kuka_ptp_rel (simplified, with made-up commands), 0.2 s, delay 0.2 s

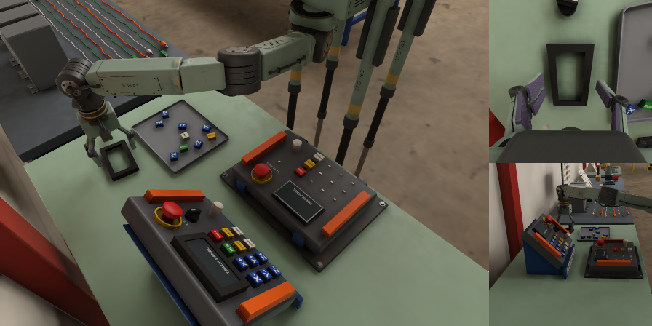R joints -18 107 101 65 70 88 -125, 841 -162 42, 0 0 -100, -98 19 0, 88. Torso joints 572. Base. Camera 962 545 716, -41 -49 -77, -74 67 -3

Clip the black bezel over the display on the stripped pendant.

PTP_REL {A1 -0.04, A2 -0.53, A3 0.37, A4 0.35, A5 0.34, A6 -0.66, A7 -0.21}
